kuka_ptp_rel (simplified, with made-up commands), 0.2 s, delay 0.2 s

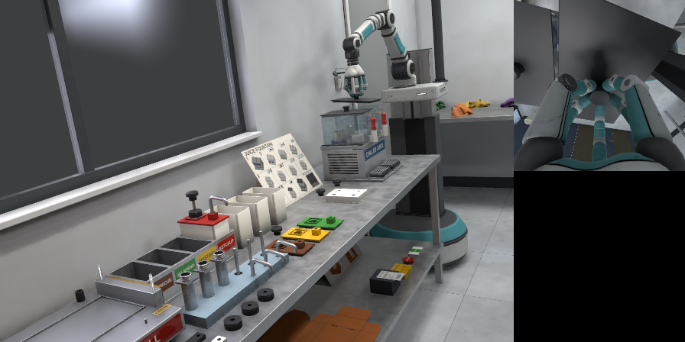R joints 7 28 84 1 68 -146, 651 -63 399, 1 1 -100, -75 66 0, 27, tips 0 -21 145, 21 -7 145, 13 18 145, -12 18 145, -20 -6 145. Torso joints 762. Base. Camera 3010 921 616, -80 -57 -21, -55 82 -14

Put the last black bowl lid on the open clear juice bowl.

PTP_REL {A1 0.09, A2 0.63, A3 0.40, A4 0.75, A5 -0.98, A6 -1.07}
GRIP(12.6)
